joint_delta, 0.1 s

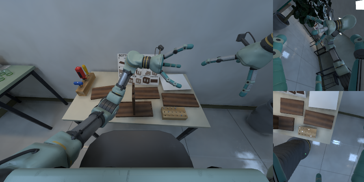R joints 89 72 -54 111 -137 136 -81, 441 -421 418, 30 6 -95, -33 -93 -17, 142, tips 0 -108 127, 94 55 129, -95 55 129. L joints 51 -9 -26 84 -108 87 -72, 456 -221 444, -29 -96 3, 1 2 100, 142, tips 0 90 142, 78 -45 142, -78 -45 142. Torso joints 396. Base. Head 0 49. Camera 103 -13 688, 66 1 -75, 0 -100 -1

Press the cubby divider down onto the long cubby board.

R499501499497500498497500t500499499i501501499m499500499 L501498499497499499500500t500499500i501500500m499500500 B500500501 E500500
